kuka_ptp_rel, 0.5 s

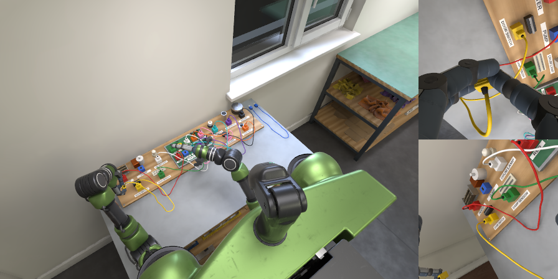R joints -7 -2 136 39 -50 144, 563 -65 1026, 68 37 -63, -45 -47 -76, 126, tips 0 -75 146, 12 74 146, -12 74 146. L joints 11 30 119 35 -109 164, 576 238 1034, 6 -16 -99, 85 -50 13, 0, tips 0 8 144, 12 1 143, -12 -17 147. Torso joints 537. Base. Camera -48 203 1995, 51 -33 -79, -56 -83 -2

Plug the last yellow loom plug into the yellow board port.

R: PTP_REL {A1 -0.81, A2 0.15, A3 0.00, A4 -1.08, A5 0.13, A6 0.55}
L: PTP_REL {A1 0.65, A2 -0.07, A3 -0.19, A4 0.60, A5 0.10, A6 -0.24}
SET_base({forward 1.2, left -134.0, turn_left 0.00})
